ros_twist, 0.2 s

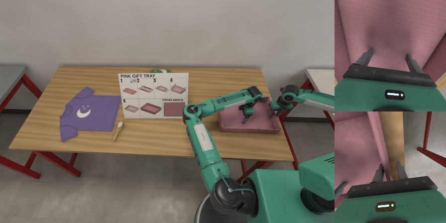R 597 -169 830, 0 -1 -100, -1 -100 1, 36. L 600 19 815, 0 -1 -100, -100 0 0, 96. Base. Camera -63 437 1777, 58 6 -81, 5 -100 -4

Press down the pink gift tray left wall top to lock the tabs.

right_twist: {linear: {x: 0.002, y: 0.000, z: -0.005}, angular: {x: 0.00, y: 0.00, z: 0.00}}
right_gripper: {position: 0.036}
left_twist: {linear: {x: 0.000, y: 0.000, z: 0.000}, angular: {x: 0.00, y: 0.00, z: 0.00}}
left_gripper: {position: 0.096}
cmd_vel: {linear: {x: 0.000, y: 0.000}, angular: {z: 0.00}}
